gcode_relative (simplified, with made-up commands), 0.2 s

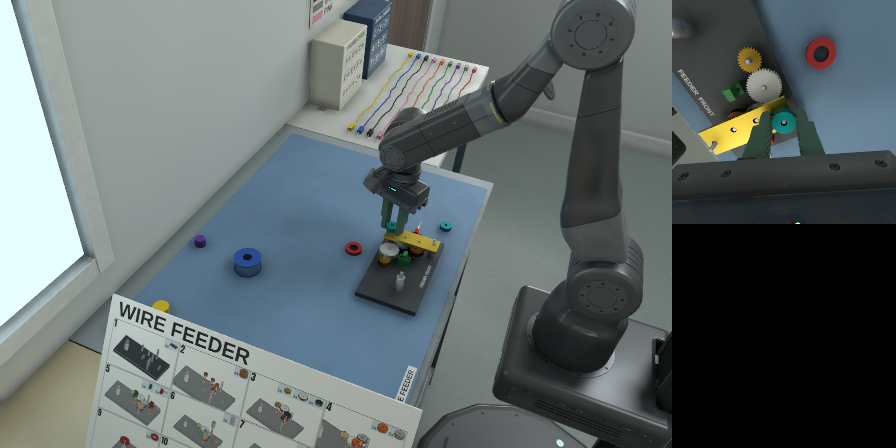R 455 -68 925, 1 1 -100, 95 -32 0, 25. Base. Camera 253 843 1688, 26 -72 -64, -92 -39 7

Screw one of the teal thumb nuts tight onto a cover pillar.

G91 G1 X-0.3 Y-0.2 Z-0.2 A0.2 B0.5 C-24.6 S20.0
